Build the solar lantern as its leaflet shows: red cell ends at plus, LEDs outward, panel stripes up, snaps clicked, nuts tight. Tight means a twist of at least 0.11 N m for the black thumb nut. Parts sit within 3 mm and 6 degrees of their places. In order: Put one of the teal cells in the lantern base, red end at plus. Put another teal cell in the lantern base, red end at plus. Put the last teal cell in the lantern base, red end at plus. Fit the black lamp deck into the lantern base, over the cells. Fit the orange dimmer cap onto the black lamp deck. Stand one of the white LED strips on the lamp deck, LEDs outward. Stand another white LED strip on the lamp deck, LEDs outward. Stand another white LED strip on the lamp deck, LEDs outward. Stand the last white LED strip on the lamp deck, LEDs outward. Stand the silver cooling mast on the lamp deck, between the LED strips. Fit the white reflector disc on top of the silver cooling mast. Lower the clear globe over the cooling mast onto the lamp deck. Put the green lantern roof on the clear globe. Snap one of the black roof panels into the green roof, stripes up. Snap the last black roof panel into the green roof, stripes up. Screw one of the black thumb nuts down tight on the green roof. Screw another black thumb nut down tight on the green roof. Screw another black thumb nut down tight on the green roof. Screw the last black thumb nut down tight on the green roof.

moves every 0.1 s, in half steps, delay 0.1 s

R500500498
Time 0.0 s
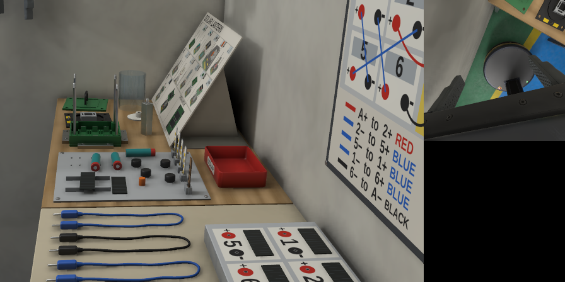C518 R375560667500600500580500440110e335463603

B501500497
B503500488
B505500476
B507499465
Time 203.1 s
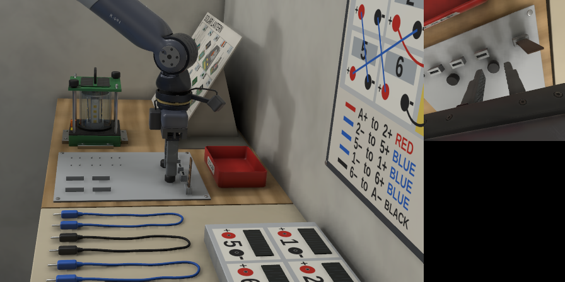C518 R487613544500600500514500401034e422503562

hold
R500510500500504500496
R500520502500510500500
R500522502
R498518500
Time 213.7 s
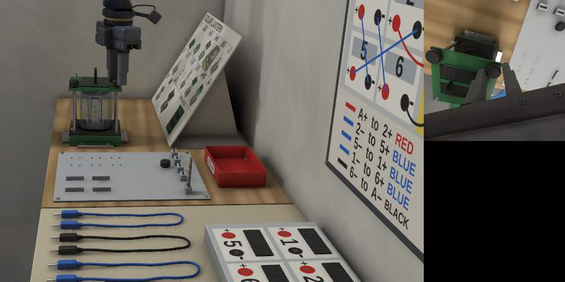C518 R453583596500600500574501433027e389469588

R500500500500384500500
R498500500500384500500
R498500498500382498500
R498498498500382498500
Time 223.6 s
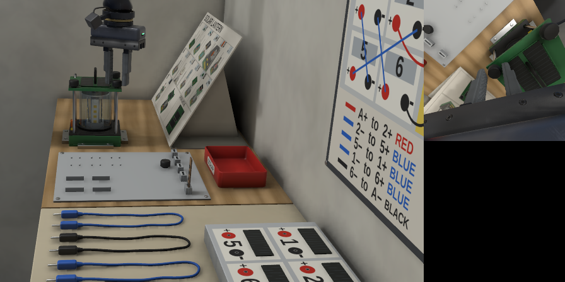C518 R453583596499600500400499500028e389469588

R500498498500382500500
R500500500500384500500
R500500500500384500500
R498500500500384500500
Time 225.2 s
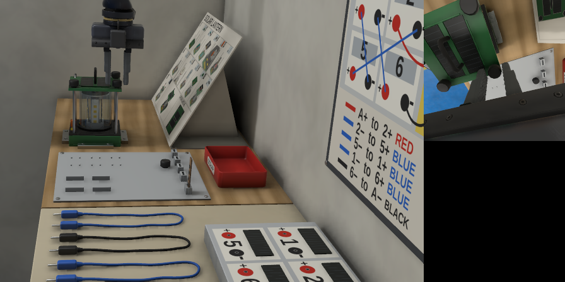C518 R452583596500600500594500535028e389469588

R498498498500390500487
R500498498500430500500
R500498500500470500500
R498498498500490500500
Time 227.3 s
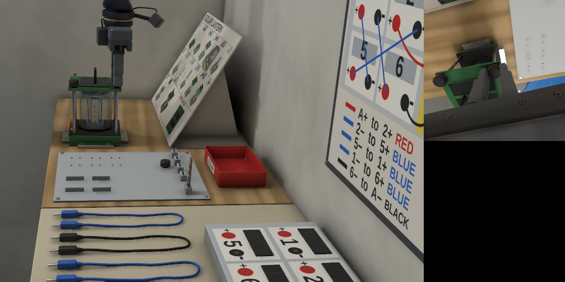C518 R453583596499600500506500400020e389469588

R500500498500618500500
R500498498500616500500
R500498498500618500500
R498498498498618500500
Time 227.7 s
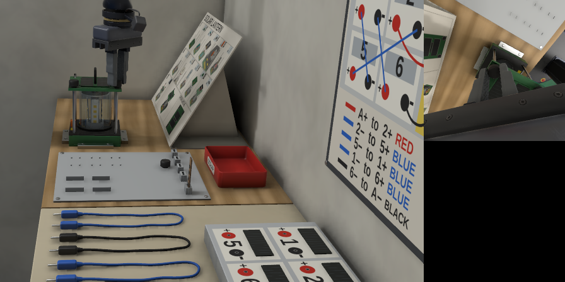C518 R453583596499600501435500424020e389469588

R498498498498618500500
R498498498500616500500
R498500498500618500500
R498500498500618500500
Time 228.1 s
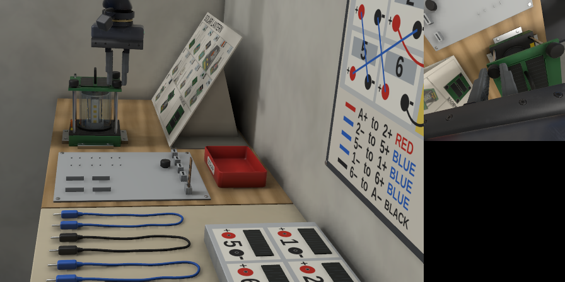C518 R453583596500600500401500512020e389469588

R498500498500618500500
R498500498500616500500
R498498498500608500510
R498498498500572500507
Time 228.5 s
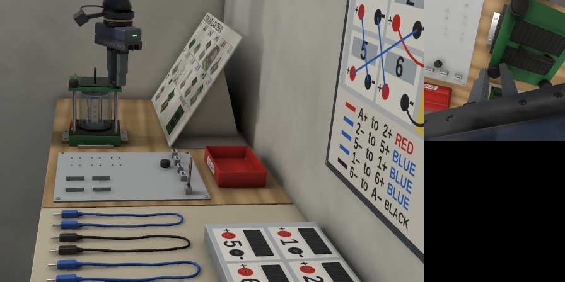C518 R453583596500600500444500583025e389469588

R498500498500522500500
R500500500500460500500
R500500500500410500500
R498498500500386500500
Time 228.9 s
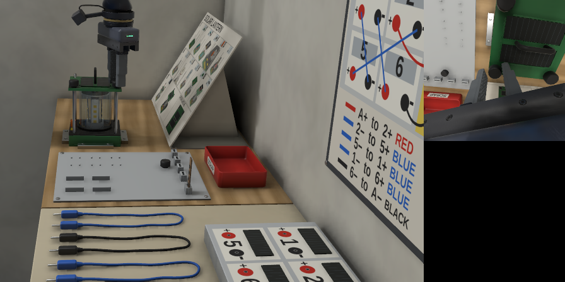C518 R453583596500600500436500577027e389469588

R498498500500382500500
R500498500500382500500
R500500498500382500500
R498500498500384500500
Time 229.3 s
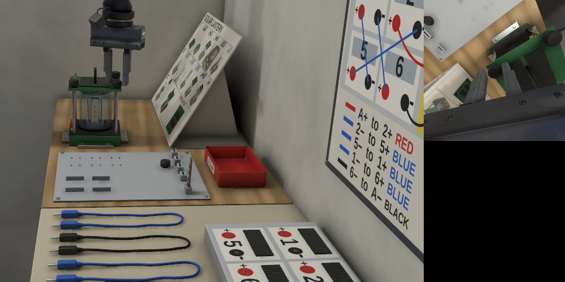C518 R453583596500600500401500489027e389469588

R498500500500384500500
R500498500500382500500
R500498500500382500500
R498498500500382500500
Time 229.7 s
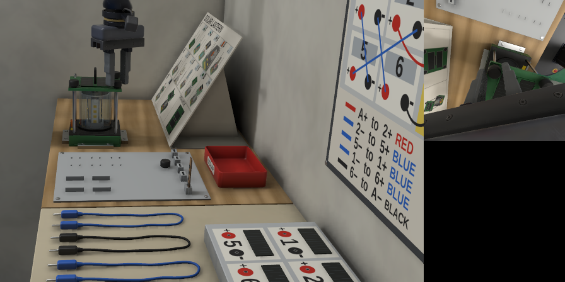C518 R453583596500600500445500417027e389469588

R498500500500382500500
R498500498500384500500
R500500498500384500500
R500498500500384500500
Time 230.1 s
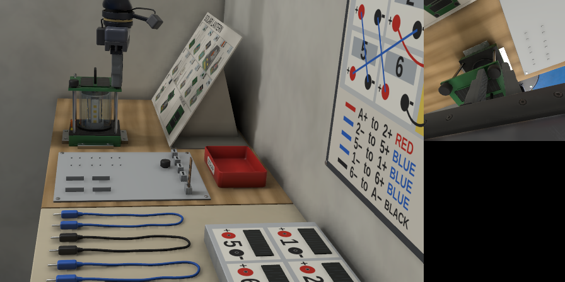C518 R453583596500600500528500404027e389469588

R498498500500382500500
R498498500500382500500
R498500500500382500500
R498500500500384500500
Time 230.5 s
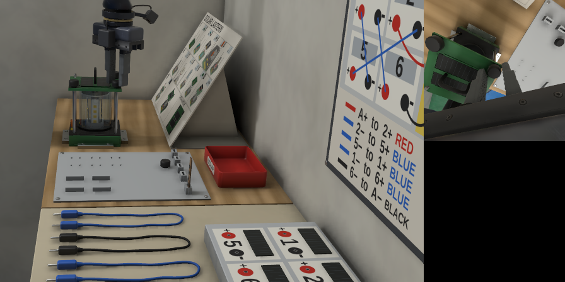C518 R453583596500600500592501461027e389469588

R498500498500384500500
R498498498500382500500
R498498500500382498500
R498498500500384498500
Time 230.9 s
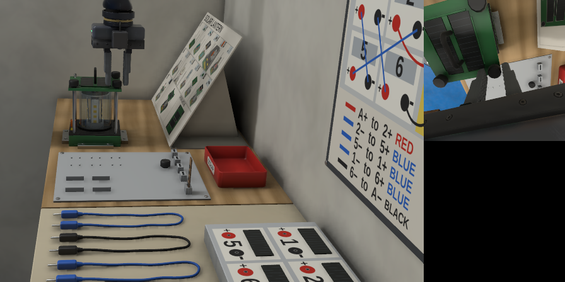C518 R452583596500600500589500545027e389469588

R498500498498390500487
R500500498498428500500
R500498500500478500473
R498498498500538500500
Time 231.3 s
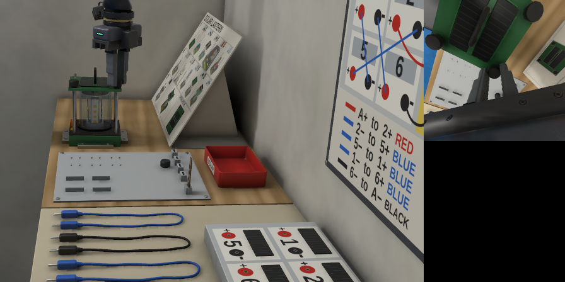C518 R453584596500600500554500584021e389469588

R498498500500588500500
R498498500500610500500
R498498500502614498500
R498498498502614498500
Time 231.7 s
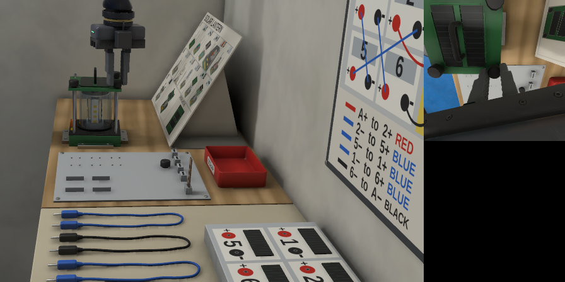C518 R453584596500600500597500525020e389469588

R500498498500614500500
R500498500500614500500
R500498500500614498500
R500498498500614498500
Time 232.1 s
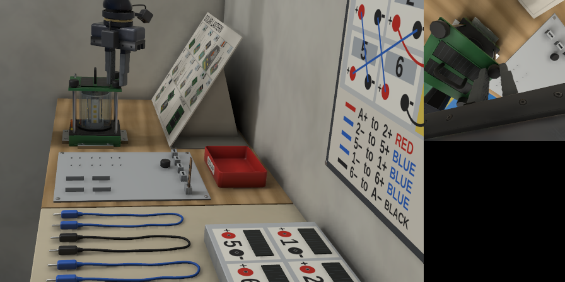C518 R453584596500600500583500444020e389469588

R500498498500612500500
R500498498500614500500
R500498498500614498500
R500498498500614498500
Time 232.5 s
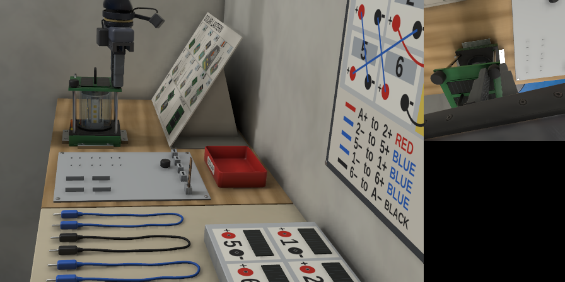C518 R453584596499600500513500401020e389469588

R500498498500614500500
R500498498500612500500
R498498498500616498500
R498498498500616500500
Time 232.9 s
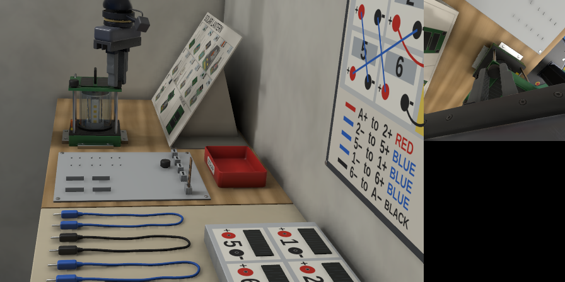C518 R453584596500600501434500425020e389469588

R498498498500614500500
R498498498500614500500
R498498498500610500500
R498498498500596500500
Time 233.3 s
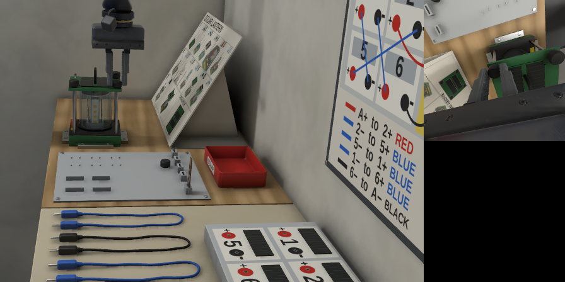C518 R453584596500600501400500490020e389469588

R498498498500576500500
R498498498500568500500
R498498498500562500500
R498498498500538500500
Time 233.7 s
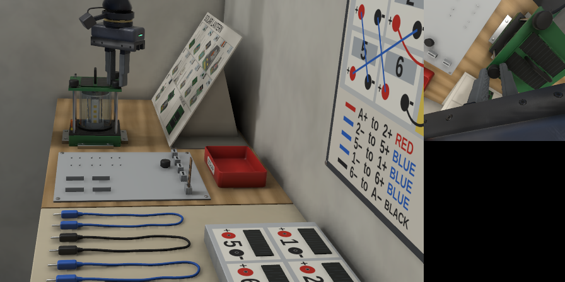C518 R453584596500600500414500551020e389469588

R498498498500514500500
hold
hold
R498498498500498500510
